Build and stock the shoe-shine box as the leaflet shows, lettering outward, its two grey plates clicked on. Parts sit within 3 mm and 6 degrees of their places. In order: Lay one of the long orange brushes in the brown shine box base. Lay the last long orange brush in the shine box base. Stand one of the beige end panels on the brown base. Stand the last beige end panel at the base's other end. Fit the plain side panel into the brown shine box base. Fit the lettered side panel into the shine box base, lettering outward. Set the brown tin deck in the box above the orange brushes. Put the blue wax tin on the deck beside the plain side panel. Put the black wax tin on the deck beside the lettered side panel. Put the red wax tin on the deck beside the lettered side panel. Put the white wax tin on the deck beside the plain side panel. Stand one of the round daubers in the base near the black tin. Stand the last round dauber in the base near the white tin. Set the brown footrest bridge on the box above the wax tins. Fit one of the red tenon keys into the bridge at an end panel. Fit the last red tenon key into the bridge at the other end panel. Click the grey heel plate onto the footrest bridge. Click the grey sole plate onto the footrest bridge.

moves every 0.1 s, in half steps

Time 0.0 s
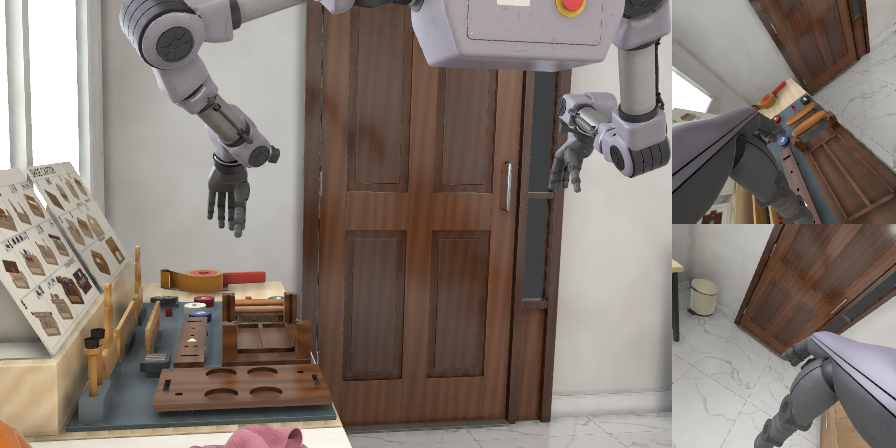C507 R648523696500600500483500598096t515488623i526605624m505606625r484606622l460602603e650498595 L451541593500600500517500401096t515512623i526395624m505394625r484394622l460398603e440460496

hold
hold
Lr501511501l500502501
Lr504542494l505524507
Lr505563467l511553495
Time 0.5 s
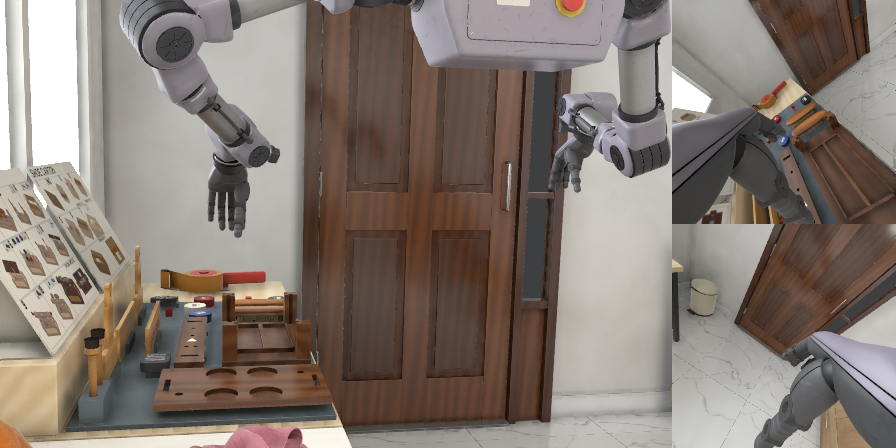C507 R648523696500600500483500598096t515488623i526605624m505606625r484606622l460602603e650498595 L451541593500600500517500401096t515512623i526395624m505394625r487424620l464414609e440460496

Lr503550447l512560467
Lr501521458l507537454
Lr500503480l501509466
Lr500501494l499498485
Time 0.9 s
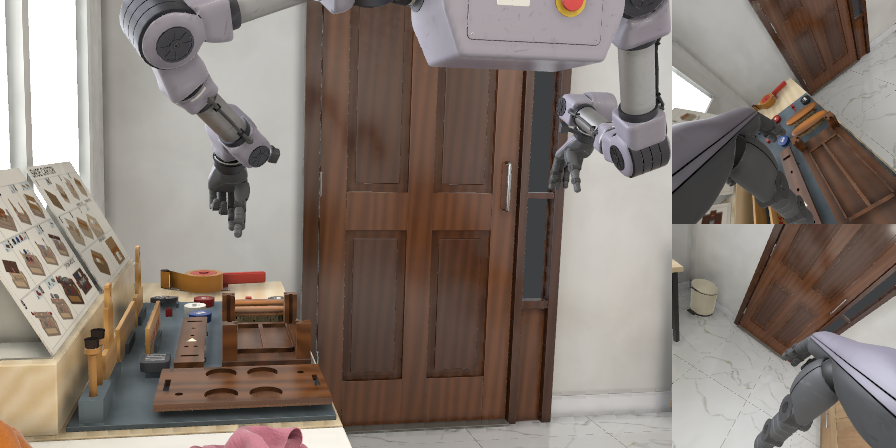C507 R648523696500600500483500598096t515488623i526605624m505606625r484606622l460602603e650498595 L451541593500600500517500401096t515512623i526395624m505394625r489460571l473463566e440460496

Lr500500495l500499494
R497498492 L497502505t500496501i500503501m500504500
R493496482 L498504517t500493501i499507501m500507500
R486494460 L500510536t500491501i499510501m500510500
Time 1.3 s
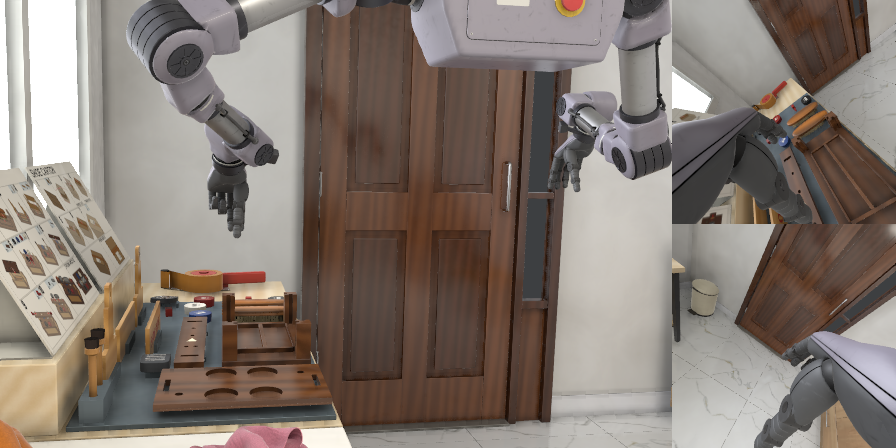C507 R646522693500600500483500598096t515488623i526605624m505606625r484606622l460602603e650499593 L451542596500600500517500402092t515507624i525401626m505399625r489460566l473462560e443465495

R480490437 L503518559t500490500i499510500m500510500
R472486417 L502524580t500495500i500505500m500505500
R464482403 L502526596t500495500i500503500m500505500
R462482397 L501526601t500497500i500500499m500501500
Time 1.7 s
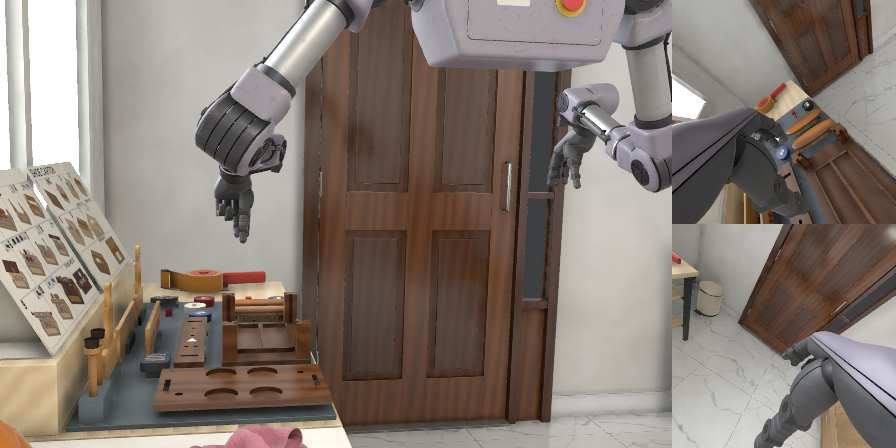C507 R641519677501600501483499599096t515488623i526605624m505606625r484606622l460602603e654504579 L451547611501600500517500401077t515499624i525408626m505407625r489460566l473462560e463496506

R461482396 L500526602t500482500i499507500m500508499r500500498l500500498
R461482396 L500528602t500498500i500501500m500502500r500499500l500500499
R459482394 L498528604t500496500i500504500m500503500
R463484399 L498528604t500507500i500499500m500499501r500500501l500500501
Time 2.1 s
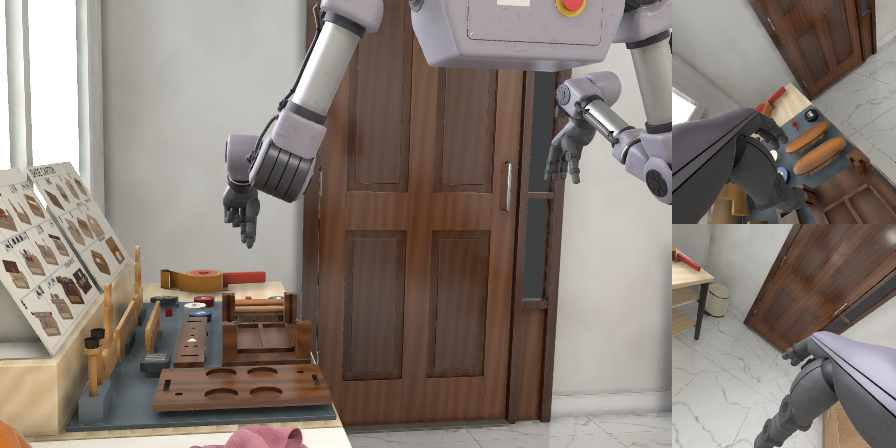C507 R631515652501600501483499599096t515488623i526605624m505606625r484606622l460602603e654508562 L452554636501600500517500401065t515492624i524412625m505411625r489459566l473462559e479509532

R467486411 L497528602
R474488432 L498528604m500499500
R482492455 L496528601
R491496476 L495526593
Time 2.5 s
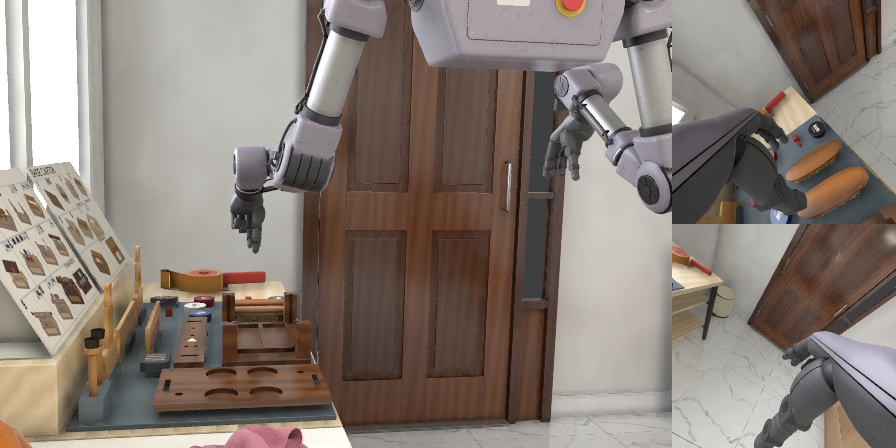C507 R627512639500600501483499599096t515488623i526605624m505606625r484606622l460602603e646512551 L452559656501600500516499401070t515496625i524411626m505411625r489460566l473462560e487507558

R497500492 L496522582
L496518559
L494512538
L495508517
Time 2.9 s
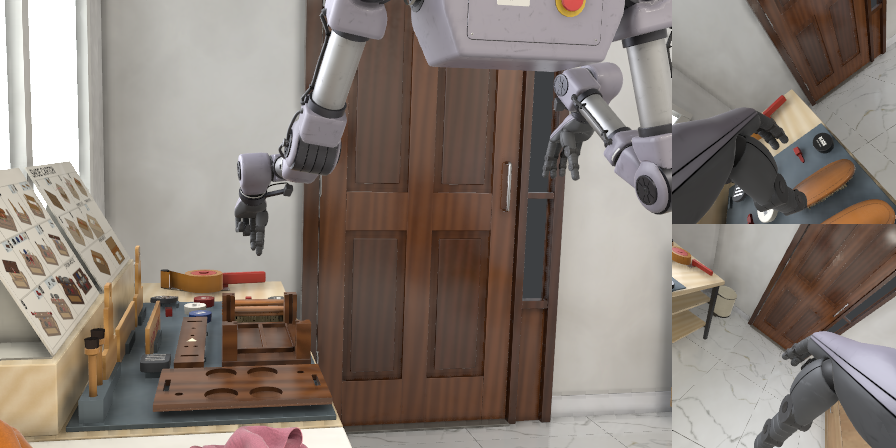C507 R626512638500600500483500599096t515488623i526605624m505606625r484606622l460602603e645512551 L453563671501600500517500401070t515496625i524411626m505411625r489460566l473462560e489501575

hold
hold
L497500500
hold
hold
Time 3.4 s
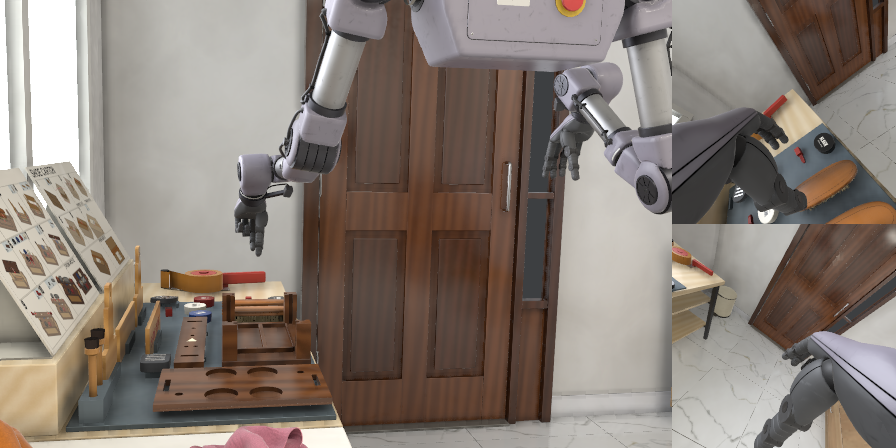C507 R626512638500600500483500598096t515488623i526605624m505606625r484606622l460602603e645512551 L452563671500600500517500401070t515496625i524411626m505411625r489460566l473462560e489500576

R500510500e500510500 L499510498e500510500
R500526500e500526500 L499526498e500526500
R499540498e499538498 L499540498e500538500
R500550500e498542494 L500550500e501540504
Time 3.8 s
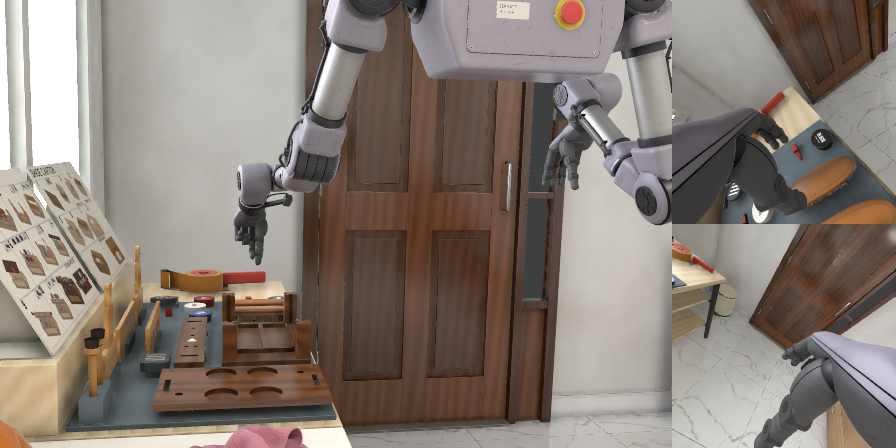C507 R626518638500600500483500598096t515488623i526605624m505606625r484606622l460602603e645517551 L452569671500600500517500401070t515496625i524411626m505411625r489460566l473462560e489505576

R500550500e498542494 L500548500e502540503
R500544500e500540497 L500544500e501540502
R500540500e500540500 L500540500e500540500
R500540500e500540500 L500540500e500540500
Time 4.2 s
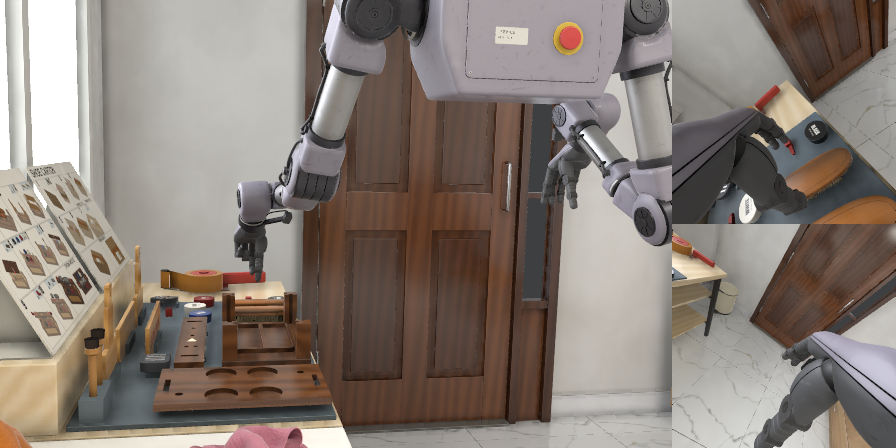C507 R626529638500600500483500598096t515488623i526605624m505606625r484606622l460602603e645526550 L452580671500600500517500401070t515496625i524411626m505411625r489460566l473462560e489513576

R500536500e501540502 L500536500e500540500
R500532500e502540506 L500532500e500542497
R500518500e503530510 L500518500e500534497
hold
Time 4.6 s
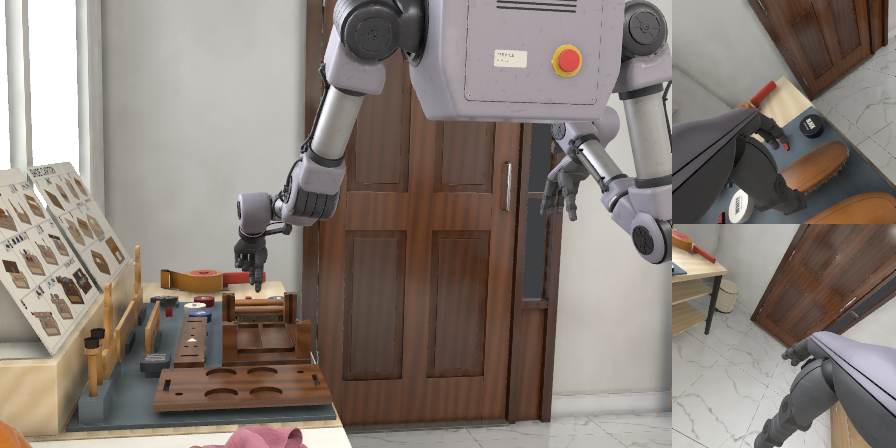C507 R626535638500600500483500598096t515488623i526605624m505606625r484606622l460602603e645534551 L452585671500600500517500401070t515496625i524411626m505411625r489460566l473462560e489522575

hold
R500500500
hold
hold
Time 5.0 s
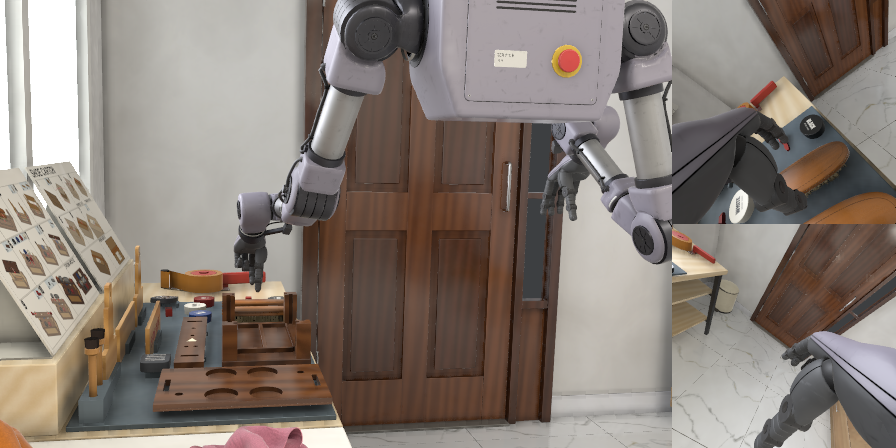C507 R626534638500600500483500598096t515488623i526605624m505606625r484606622l460602603e645534551 L452585671500600500517500401070t515496625i524411626m505411625r489460566l473462560e489522575

L500506500
L500516500
L500522500
L502524499
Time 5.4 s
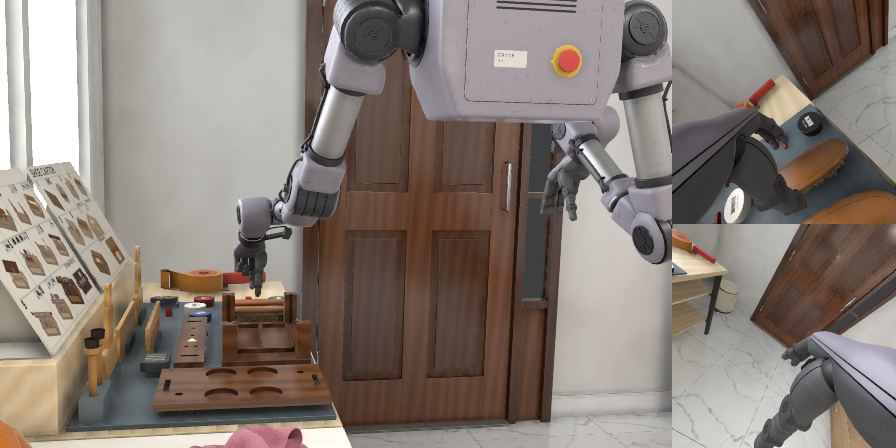C507 R626534638500600500483500598096t515488623i526605624m505606625r484606622l460602603e645534551 L452589671500600500517500401070t515496625i524411626m505411625r489460566l473462560e489521576

L502518499
hold
hold
hold
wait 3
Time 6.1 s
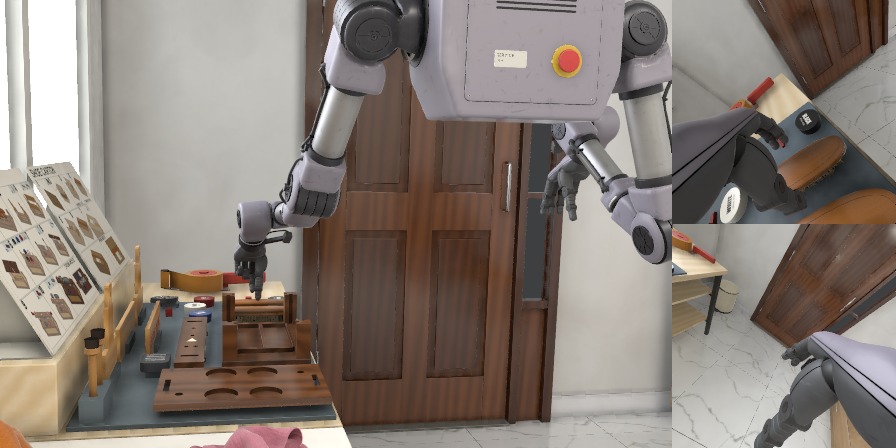C507 R626534638500600500483500598096t515488623i526605624m505606625r484606622l460602603e645534551 L452590671500600500517500401070t515496625i524411626m505411625r489460566l473462560e490521577

L500506500t500499500i500501500m500502500
L500514500t500496500i500504500m500505500
L499522498498500501500m500505500
L499526498t500496500i500504500m500505500
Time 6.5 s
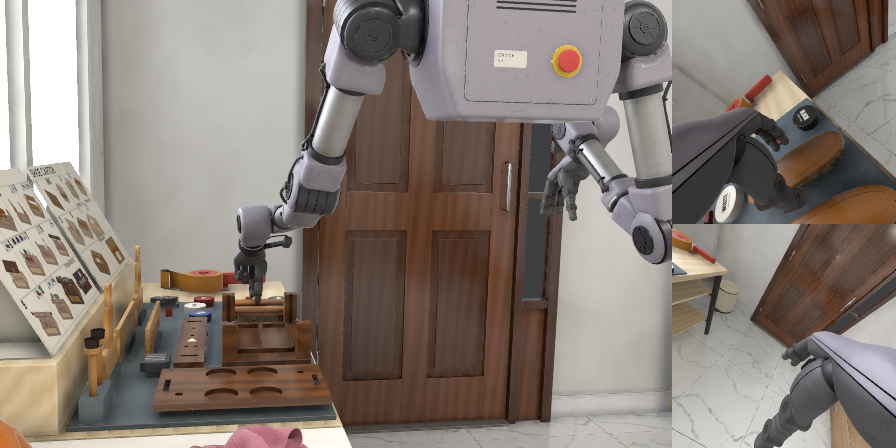C507 R626534638500600500483500598096t515488623i526605624m505606625r484606622l460602603e645534551 L452594671500600499517499401063t515492625i524414626m505415625r489460566l473462560e490520578

L500524500t500496500i500504500m500505500
L500520500t500496500i500505500m500505500
L500512500t500496500i500505500m500505500
L500508500t500496500i500505500m500505500
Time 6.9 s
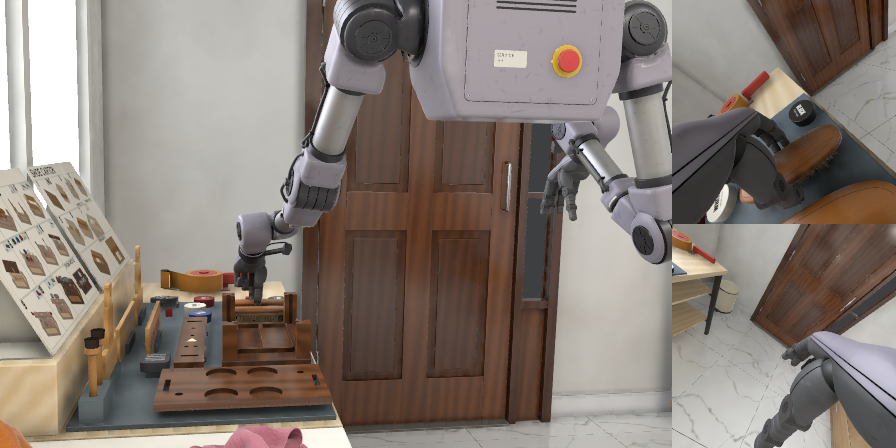C507 R626534638500600500483500598096t515488623i526605624m505606625r484606622l460602603e645534551 L452598671500600499517500401052t515488625i523420626m505421625r489460566l473462560e490519581

Lt500496500i500505500m500505500
Lt500496500i500505500m500505500
Lt500496500i499505500m500505500
Lt500496500i499506500m500505500
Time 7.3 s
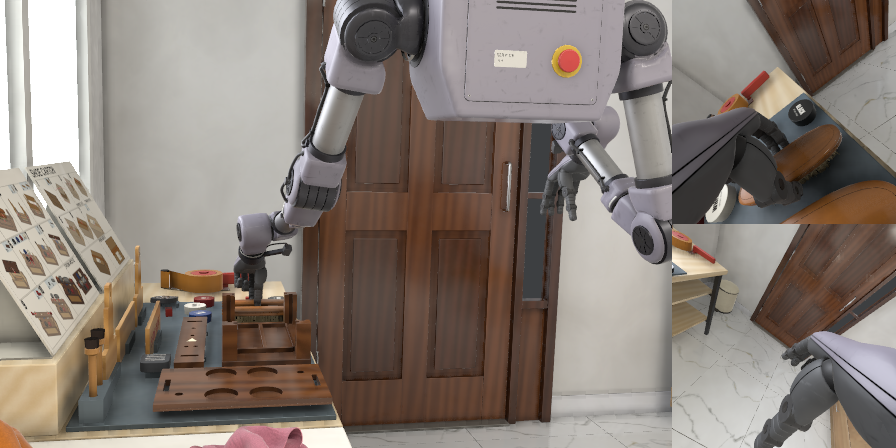C507 R626534638500600500483500598096t515488623i526605624m505606625r484606622l460602603e645534551 L452598671500600500517500401043t515485625i523426626m505426626r489460566l473462560e490518581

Lt500501500i499506500m500500499
Lt500494499i500502499m500502499
Lt501485498i500505499m500506498r500500497l500500498
Lt501476496i499508498m500510498
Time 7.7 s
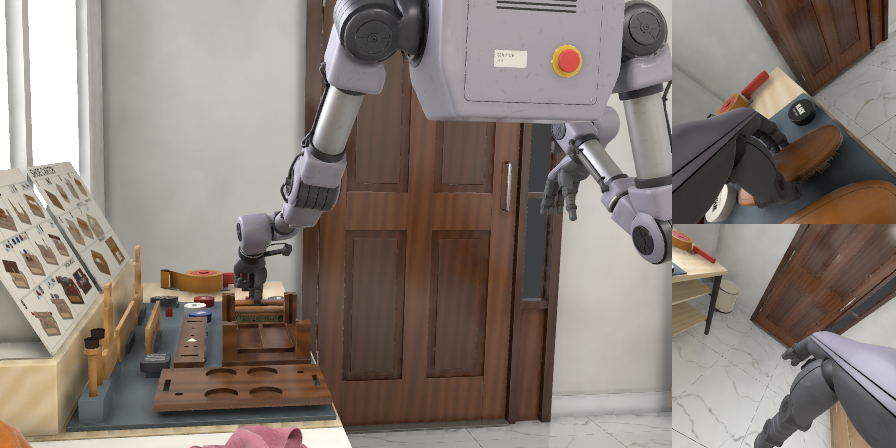C507 R626534638500600500483500598096t515488623i526605624m505606625r484606622l460602603e645534551 L452598671500600499517500401041t515483624i523427625m505427625r489460565l473462558e490518581

L500498500t502477495i499510498m500510497r500500497l500500497
L500490500t502477495i499512498m500512497r500500497
L500476500r500500497l500500498
L499450498500504500500i499512497r500500497l500500498
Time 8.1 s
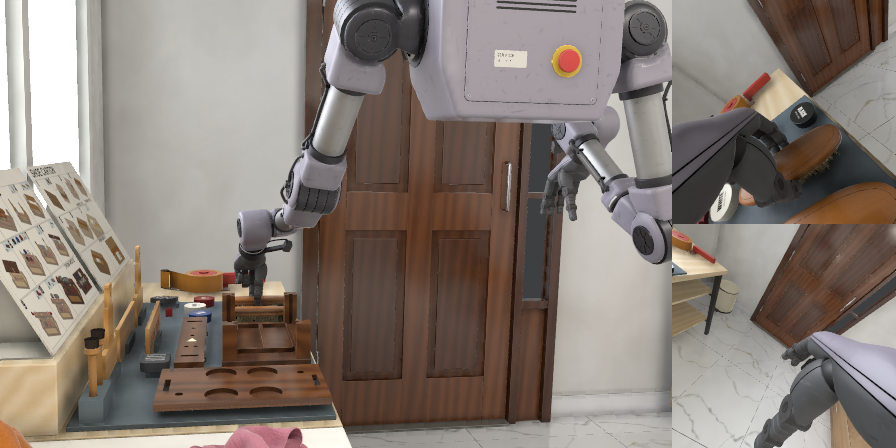C507 R626534638500600500483500598096t515488623i526605624m505606625r484606622l460602603e645534551 L452594670500600499517500401040t515482624i523427626m505427625r489460561l473462556e490520579

L501428492500508500500r500500497l500500498
L505412478500516500500
L511408463500526500500m500512496r500499497l500499498
L516418444499538498500
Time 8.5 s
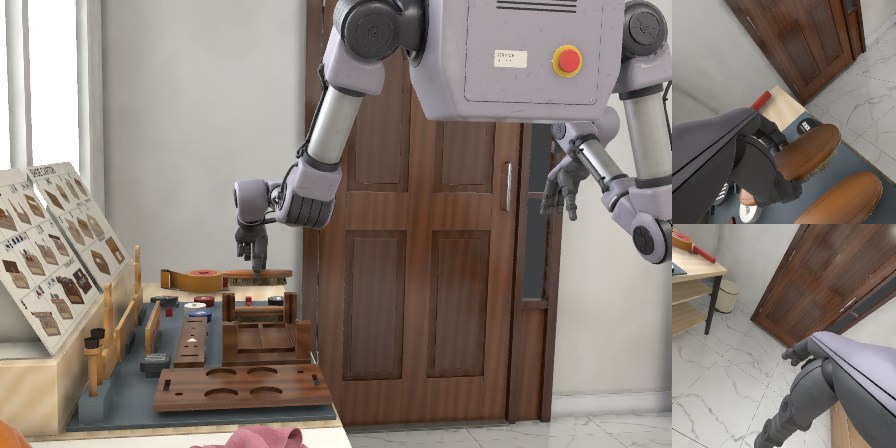C507 R626534638500600500483500598096t515488623i526605624m505606625r484606622l460602603e645534551 L454576665499600500502500400040t515483624i523428625m505428625r488459557l473462553e487525569

L521436427499550498500
L525458419500558497500r500499499l500499498
L525476416500558497500
L525492416499560498500
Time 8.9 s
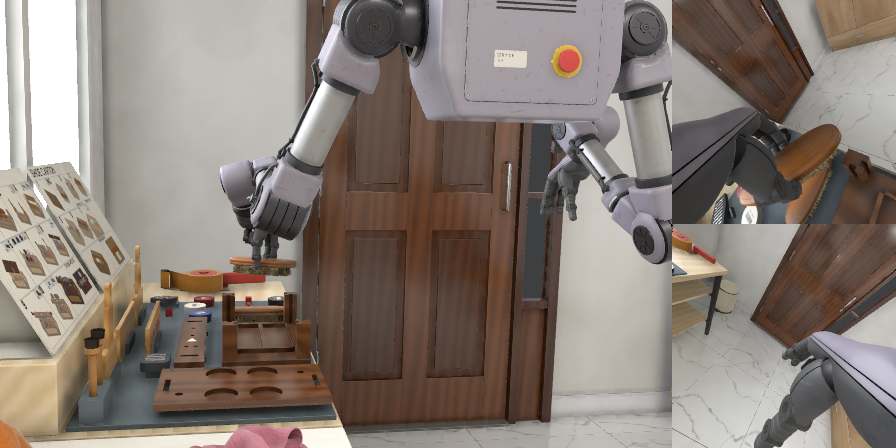C507 R626534638500600500483500598096t515488623i526605624m505606625r484606622l460602603e645534551 L459568647499600501462500408040t515483624i523428625m505428625r488458556l472461551e477527552

L525504416499560498500
L525512416499560498500
L524520414498558497500
L524528417499558496500
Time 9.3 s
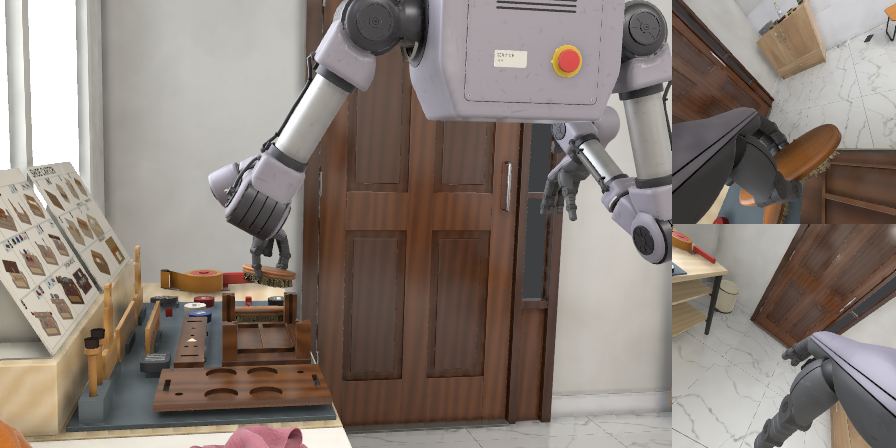C507 R626534638500600500483500598096t515488623i526605624m505606625r484606622l460602603e645534551 L465571629499600500426499433040t515483624i523428625m505428625r488458556l472461551e468525539

L524536417500560497500
L525542419499558498500
L523550420499556498500
L521556430499548498500
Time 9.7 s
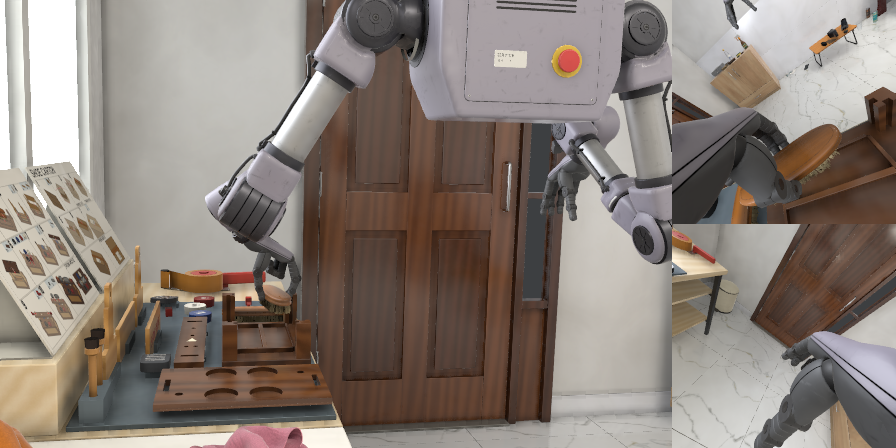C507 R626534638500600500483500598096t515488623i526605624m505606625r484606622l460602603e645534551 L470580611500600501405500470040t515483624i523428625m505428625r488458556l472461551e467525530

L516554446499536498500
L511544468499522498500
L503530488499510498500
L500514497
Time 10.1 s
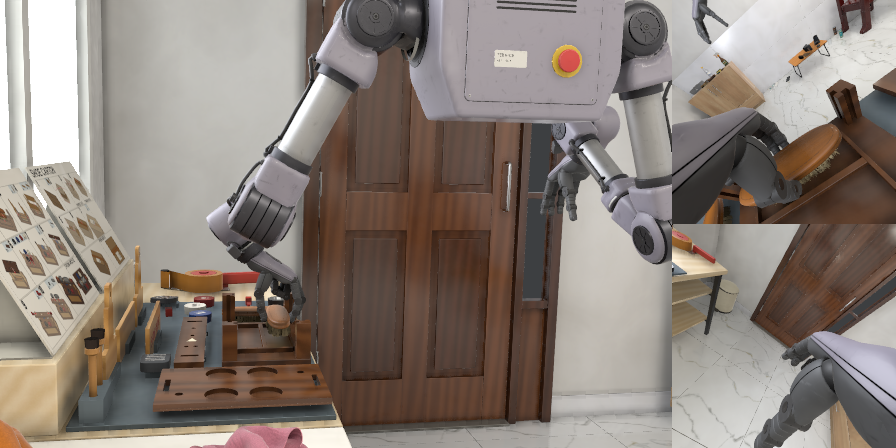C507 R626534638500600500483500598096t515488623i526605624m505606625r484606622l460602603e645534551 L472589605501600500401501484040t515483624i523428625m505428625r488458556l472461551e471527530

hold
hold
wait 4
L498502501501500502500
L500506503502502503500
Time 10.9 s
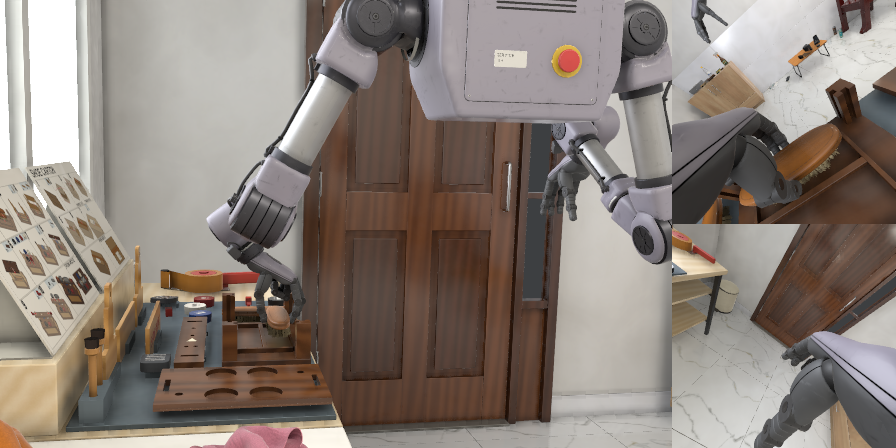C507 R626534638500600500483500598096t515488623i526605624m505606625r484606622l460602603e645534551 L472589605500600500401500484040t515483624i523428625m505428625r488458556l472461551e471527530

L501508502502502503500
L501508502
L500510500
L500512500
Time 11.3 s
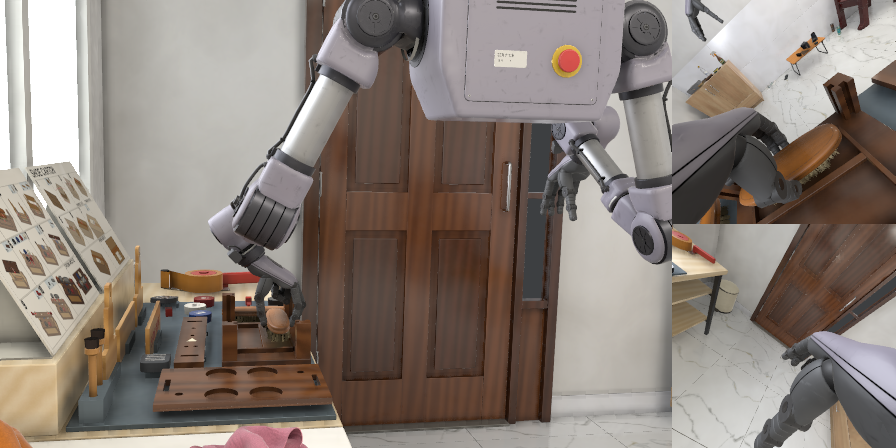C507 R626534638500600500483500598096t515488623i526605624m505606625r484606622l460602603e645534551 L472591605499600501401499485040t515483624i523428625m505428625r488458556l472461551e473528530

L500512500
L500512500
L498510501
L500508500
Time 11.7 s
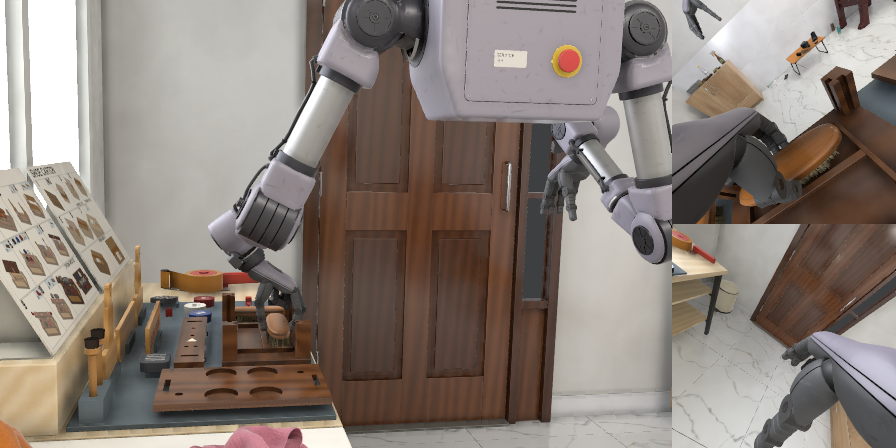C507 R626534638500600500483500598096t515488623i526605624m505606625r484606622l460602603e645534551 L472594605499600501401499485040t515483624i523428625m505428625r488458556l472461551e474529531

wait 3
Lt503481497i499509499m500510497r500499500l500499500
Lt502484497i499507499m500509497
Lt502486498i500506499m500508498
Lt502487498m500507498
Lt502488498i500505499
Lt501489498m500506498
Li500504499
Lt501490499
Lm500505499
hold
Lt501493499i500503500m500504499
Lt500498500i500501500m500501500
L499500498t500501500i500499500m500500499
Lm500499500
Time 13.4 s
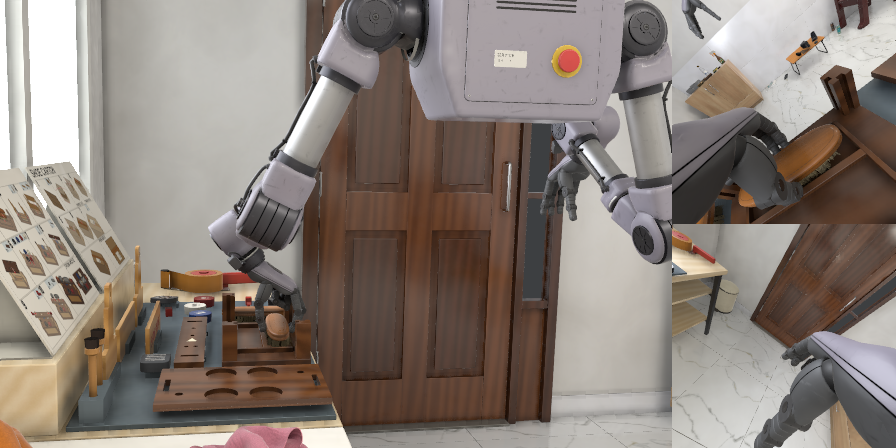C507 R626534638500600500483500598096t515488623i526605624m505606625r484606622l460602603e645534551 L472594605499600501401499485044t515486624i523427625m505427625r488457556l472460551e474529531

L500500500t500501500i500499500
Li500499500m500499500
Lt500503500i500497500m500497500
Lt500505500i501493500m500493500r500501503l500501502
Lt500503500r500501505l500501504
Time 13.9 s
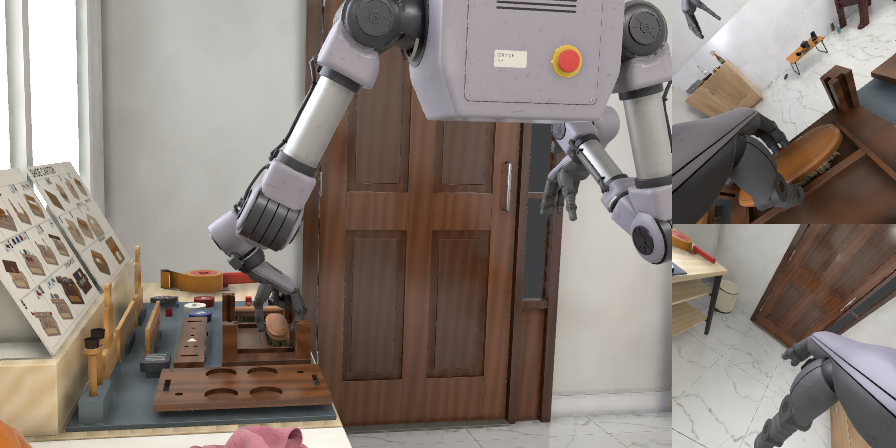C507 R626534638500600500483500598096t515488623i526605624m505606625r484606622l460602603e645534551 L472594605499600501401499485053t515489624i523421625m505422625r488458558l472460552e474529531

L500498500t500498500i500498500m500498500r500501505l500501504
L500490500t500501500i500497500m500497500r500501505l500501505
L498480501t500504500i501494500m500494500r500501505
L494466505500494500500t500506500i501493500m500492500r500501504l500501503
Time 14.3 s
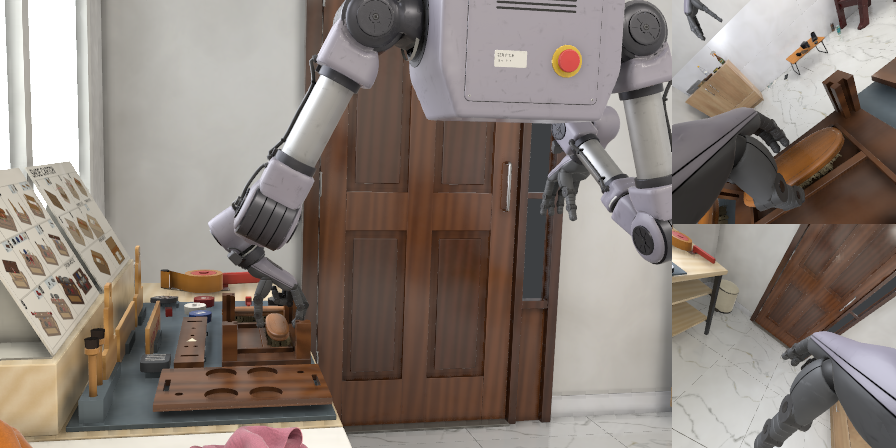C507 R626534638500600500483500598096t515488623i526605624m505606625r484606622l460602603e645534551 L471591606499600501401499484060t515491625i524416625m505416625r489459564l473462558e473528530

L486450511500486500500l500501502
L468452528500472500500
L454464545500456500500i500499500
L451478554498446501500
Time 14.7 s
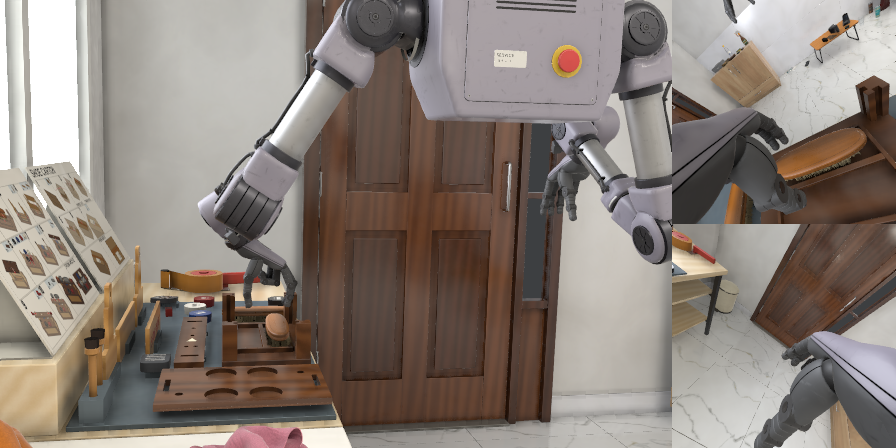C507 R626534638500600500483500598096t515488623i526605624m505606625r484606622l460602603e645534551 L464582613498600501409499460067t515494624i524413625m505412625r489460566l473462559e466524529

L458488556500442503500
L466496560500440503500
L473500562498442501500
L483502562498442501500
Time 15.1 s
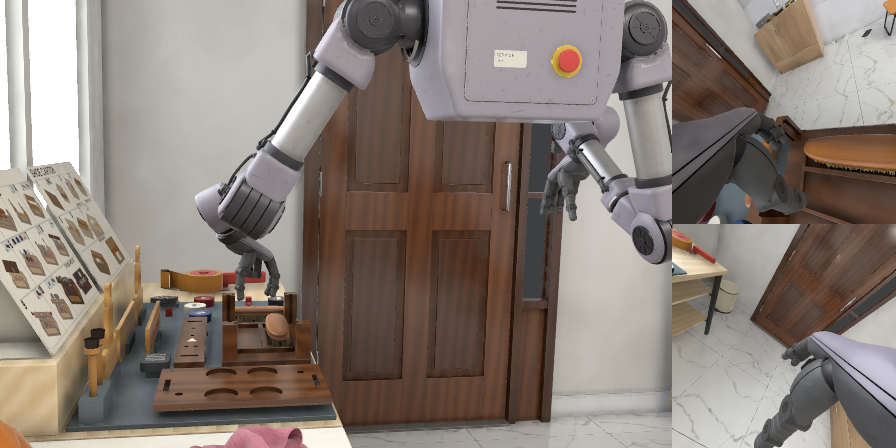C507 R626534638500600500483500598096t515488623i526605624m505606625r484606622l460602603e645534551 L457581624498600498431497428067t515494624i524412625m505412625r489460566l473462559e466524534

L491502563500442503500
L503504564497442502500
L510506567497440502500
L519512569500440503500
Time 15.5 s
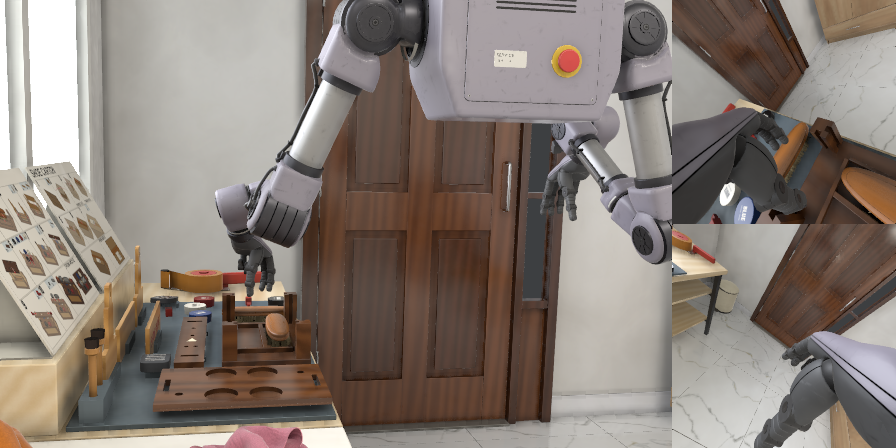C507 R626534638500600500483500599096t515488623i526605624m505606625r484606622l460602603e645534551 L457582640499600495474495404067t515494624i524412625m505412625r489460566l473462559e477529543

L528518567498442501500
L535522564498446501500
L535526557498452501500
L528528539498466501500
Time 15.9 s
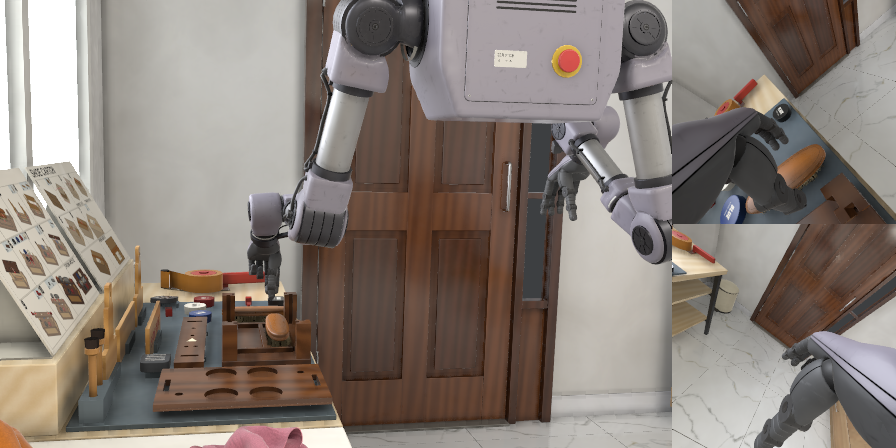C507 R626534638500600500483500599096t515488623i526605624m505606625r484606622l460602603e645534551 L464587653502600493512493401067t515494624i524412625m505412625r489460566l473462559e493532556

L517526522500484503500
L509516508500494503500
hold
hold
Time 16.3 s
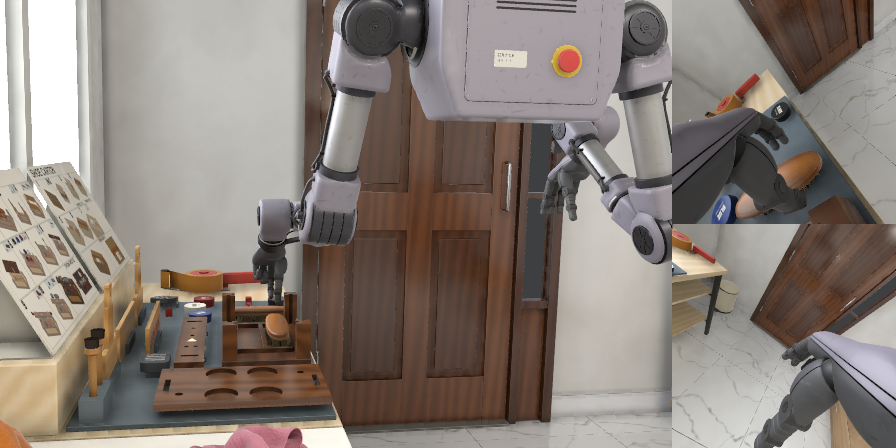C507 R626534638500600500483500598096t515488623i526605624m505606625r484606622l460602603e645534551 L466589654501600493517493402067t515494624i524412625m505412625r489460566l473462559e497532559

L500502500
hold
L500500500
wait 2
L499506498t500499500i500501500m500501500
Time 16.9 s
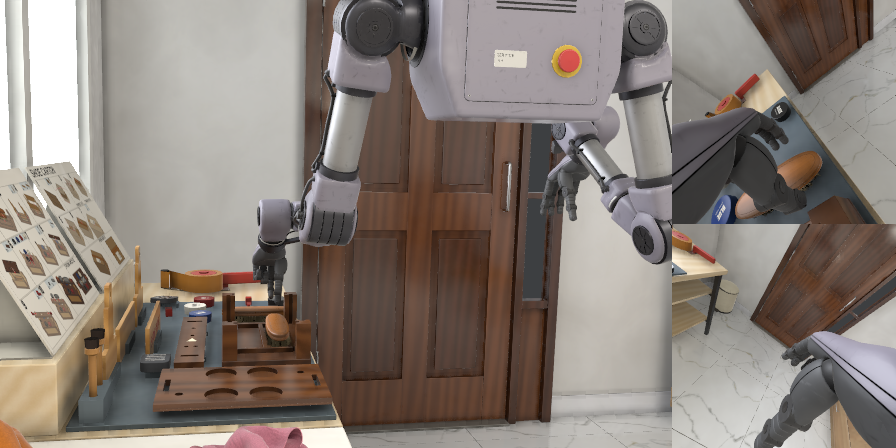C507 R626534638500600500483500598096t515488623i526605624m505606625r484606622l460602603e645534551 L466589655501600493517493402067t515494624i524412625m505412625r489460566l473462559e497532559

L499514498t500496500i500505500m500505500
L500520497t500495500
L500524497t500495500i500505500m500505500
L499524498t500496500i500505500m500505500
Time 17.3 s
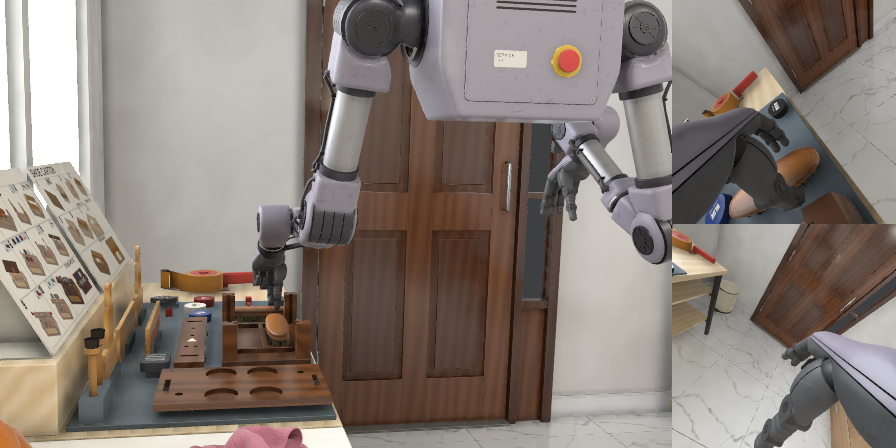C507 R626534638500600500483500598096t515488623i526605624m505606625r484606622l460602603e645534551 L466594654501600493517493402058t515490624i524417625m505417625r489460566l473462559e498532559

L500520500t500496500i500505500m500505500
L501514502t500496500i500505500m500505500
L501508502t500496500i500505500m500505500
Lt500496500i500505500m500505500
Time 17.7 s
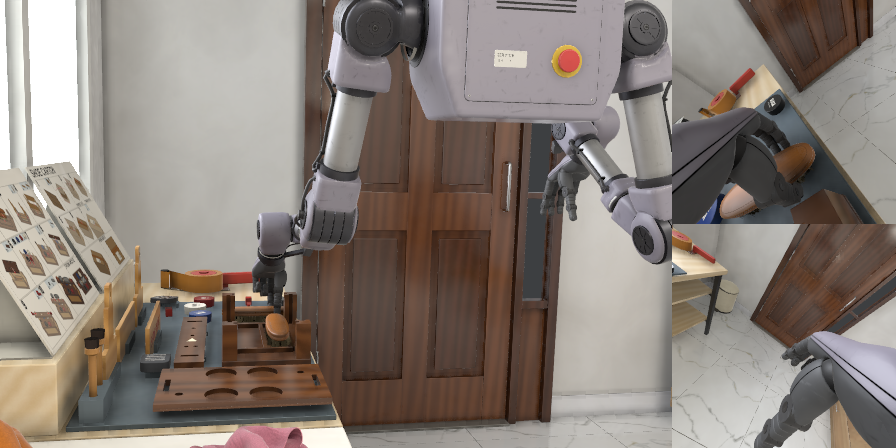C507 R626534638500600500483500598096t515488623i526605624m505606625r484606622l460602603e645534551 L466597654501600493517493402047t515485624i523424625m505423625r489460566l473462559e498531560

Lt500496500i500505500m500505500
Lt500496500i500505500m500505500
Lt500501500i500505500m500499500
Li500505500m500499500
